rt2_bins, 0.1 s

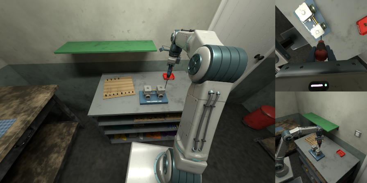R 595 7 292, -1 -1 -100, 95 -33 0, 31. Camera 3 161 672, 69 9 -72, 13 -99 0

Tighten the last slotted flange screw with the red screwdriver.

0 129 128 128 128 128 84 202
